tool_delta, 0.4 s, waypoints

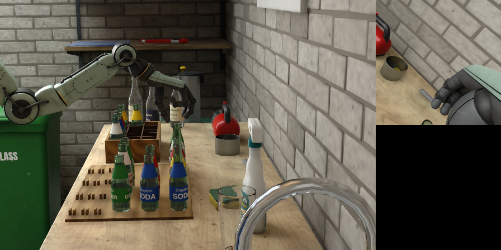R -43 376 1848, 18 98 5, 95 -18 26, 41, tips 20 26 149, 31 86 150, 8 86 150, -13 48 79. Base. Camera 1466, 0 22 98, 100 1 0

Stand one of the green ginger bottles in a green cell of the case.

R501496517499500501489t500505500i500493500m500493500r500500500 B500500500
